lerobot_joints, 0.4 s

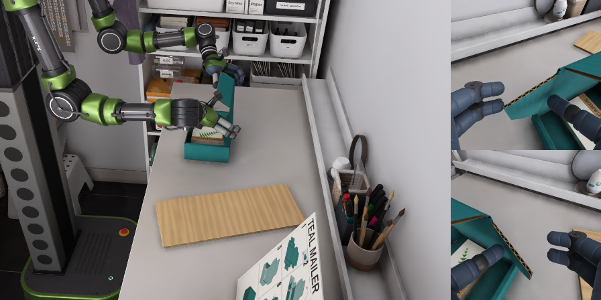R joints 11 7 93 61 -89 32, 629 -154 161, 73 37 -57, 49 -87 7, 50, tips 0 -34 131, 12 33 133, -12 32 132. L joints 5 9 90 60 -86 33, 642 106 161, 72 -40 -57, -53 -85 -7, 49, tips 0 34 130, 12 -33 132, -12 -33 131. Torso joints 826. Base. Camera 608 -1318 923, 0 81 -59, 100 3 5
{"right_j1.pos": 10.5, "right_j2.pos": 6.5, "right_j3.pos": 92.7, "right_j4.pos": 61.0, "right_j5.pos": -89.3, "right_j6.pos": 31.7, "right_grip.pos": 39, "right_thumb_x.pos": 0.0, "right_thumb_y.pos": -34.2, "right_thumb_z.pos": 131.4, "right_index_x.pos": 11.5, "right_index_y.pos": 32.8, "right_index_z.pos": 132.6, "right_middle_x.pos": -11.5, "right_middle_y.pos": 32.5, "right_middle_z.pos": 132.1, "left_j1.pos": 4.6, "left_j2.pos": 8.6, "left_j3.pos": 90.1, "left_j4.pos": 60.1, "left_j5.pos": -86.1, "left_j6.pos": 32.7, "left_grip.pos": 39, "left_thumb_x.pos": 0.0, "left_thumb_y.pos": 33.7, "left_thumb_z.pos": 130.3, "left_index_x.pos": 11.5, "left_index_y.pos": -32.7, "left_index_z.pos": 131.6, "left_middle_x.pos": -11.5, "left_middle_y.pos": -32.7, "left_middle_z.pos": 131.5, "t1.pos": 826.2, "forward.pos": 0.0, "left.pos": 0.0, "turn_left.pos": 0.0}

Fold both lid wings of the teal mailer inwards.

{"right_j1.pos": 5.2, "right_j2.pos": 0.7, "right_j3.pos": 98.1, "right_j4.pos": 58.2, "right_j5.pos": -72.6, "right_j6.pos": 38.9, "right_grip.pos": 32, "right_thumb_x.pos": 0.0, "right_thumb_y.pos": -29.2, "right_thumb_z.pos": 129.4, "right_index_x.pos": 11.5, "right_index_y.pos": 29.1, "right_index_z.pos": 130.8, "right_middle_x.pos": -11.5, "right_middle_y.pos": 27.9, "right_middle_z.pos": 130.7, "left_j1.pos": 0.3, "left_j2.pos": 4.0, "left_j3.pos": 94.7, "left_j4.pos": 57.5, "left_j5.pos": -73.2, "left_j6.pos": 38.5, "left_grip.pos": 34, "left_thumb_x.pos": 0.0, "left_thumb_y.pos": 31.4, "left_thumb_z.pos": 129.3, "left_index_x.pos": 11.5, "left_index_y.pos": -30.0, "left_index_z.pos": 130.5, "left_middle_x.pos": -11.5, "left_middle_y.pos": -30.1, "left_middle_z.pos": 130.4, "t1.pos": 826.2, "forward.pos": -0.1, "left.pos": 0.1, "turn_left.pos": 0.0}
